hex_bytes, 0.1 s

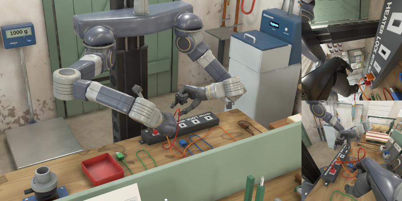R 27 777 1217, -21 86 47, 91 0 42, 25, tips 15 19 124, 15 74 126, 7 43 74, -10 40 66, -22 39 59. L 104 782 1376, -77 53 -36, 47 8 -88, 25, tips 15 -19 124, 15 -75 126, 6 -44 74, -10 -41 65, -22 -39 59. Base. Camera 900, 0 48 88, 100 0 0

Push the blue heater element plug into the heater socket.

80B8F8831800800800BD880080080080080080080080080080080080080080080080C8057097E085D77CBD5800800800800800800800800800800800800800800800800800800
